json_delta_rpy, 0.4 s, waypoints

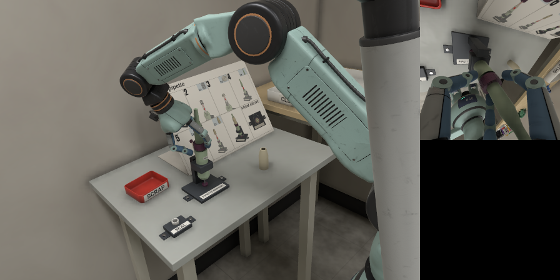R 494 -33 918, -23 -44 -87, -40 -77 50, 50, tips 0 -33 146, 28 17 147, -28 16 147. Base. Camera -106 541 1351, 62 -64 -46, -75 -65 -10

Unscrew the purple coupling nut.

{"arm": {"position": {"x": -0.4, "y": -1.4, "z": -0.4}, "rotation": {"roll": -0.3, "pitch": 0.0, "yaw": -28.9}, "thumb": {"thumb_x": 0.0, "thumb_y": -0.3, "thumb_z": 0.2}, "index": {"index_x": 0.2, "index_y": 0.5, "index_z": 0.0}, "middle": {"middle_x": 0.0, "middle_y": 0.2, "middle_z": 0.1}}, "base": {"forward": -0.5, "left": -0.1, "turn_left": 0.0}}
